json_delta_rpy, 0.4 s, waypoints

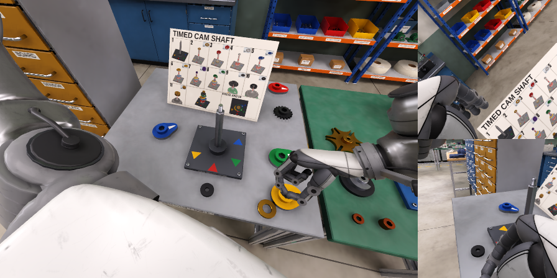R 308 -41 154, -55 14 -82, 23 97 1, 0, tips 18 43 122, 20 56 123, 7 47 74, -11 44 65. L 499 454 448, 0 0 -100, -100 0 0, 104, tips 9 10 133, 25 -112 135, 6 -113 135, -11 -113 131. Base. Head 32 53. Camera 117 41 521, 51 31 -80, 53 -85 0

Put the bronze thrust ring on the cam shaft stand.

{"right": {"position": {"x": 3.2, "y": -0.8, "z": -8.5}, "rotation": {"roll": -0.7, "pitch": -0.2, "yaw": 0.6}, "thumb": {"thumb_x": 0.0, "thumb_y": -2.0, "thumb_z": 2.0}, "index": {"index_x": 0.0, "index_y": 2.0, "index_z": 2.0}, "middle": {"middle_x": 0.0, "middle_y": 0.0, "middle_z": 1.0}, "ring": {"ring_x": 0.0, "ring_y": -0.2, "ring_z": 0.5}}, "left": {"position": {"x": 0.1, "y": -0.3, "z": 0.2}}, "base": {"forward": 0.0, "left": 0.1, "turn_left": 0.0}}
